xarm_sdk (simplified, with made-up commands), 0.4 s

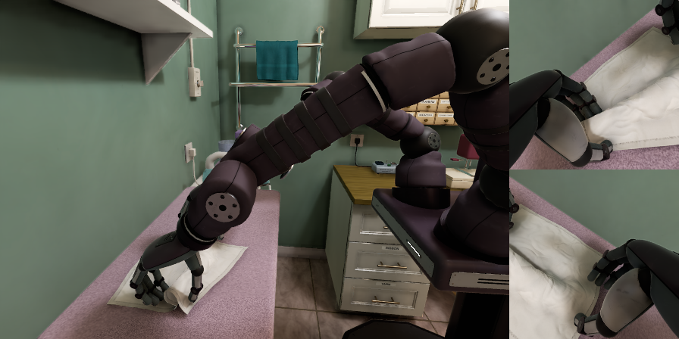R 704 163 920, 1 7 -100, 100 -6 0, 53, tips 15 8 139, 21 76 141, 4 76 141, -12 77 136, -27 79 121. L 713 342 901, 1 -7 -100, -99 14 -2, 42, tips 15 -13 139, 21 -70 141, 4 -71 140, -12 -71 136, -27 -74 121. Camera 538 745 1264, 8 -95 -29, -100 -8 1
right.set_servo_cartesian([703.7, 162.8, 920.2, 179.7, -4.2, 86.4])
right.set_gripper_position(392)
right.move_thumb(14.9, 8.4, 139.4)
right.move_index(21.0, 75.9, 140.9)
right.move_middle(4.2, 76.2, 140.5)
right.move_ring(-12.3, 77.0, 135.7)
right.move_little(-27.2, 79.3, 120.9)
left.set_servo_cartesian([712.6, 341.7, 900.8, -178.8, -4.0, -98.0])
left.set_gripper_position(312)
left.move_thumb(14.9, -13.2, 139.4)
left.move_index(21.0, -69.8, 140.6)
left.move_middle(4.1, -70.5, 140.5)
left.move_ring(-12.5, -71.2, 136.0)
left.move_little(-27.5, -74.4, 121.0)

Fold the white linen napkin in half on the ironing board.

right.set_servo_cartesian([703.7, 163.1, 919.9, 179.7, -4.2, 86.4])
right.move_thumb(14.9, 8.2, 139.4)
right.move_index(21.5, 75.5, 140.9)
right.move_little(-27.2, 79.5, 120.9)
left.set_servo_cartesian([713.9, 340.7, 895.0, -178.8, -4.0, -98.0])
left.set_gripper_position(317)
left.move_thumb(15.1, -12.5, 139.8)
left.move_index(20.9, -70.0, 140.7)
left.move_middle(4.1, -70.7, 140.6)
left.move_ring(-12.5, -71.6, 136.0)
left.move_little(-27.5, -74.2, 121.0)
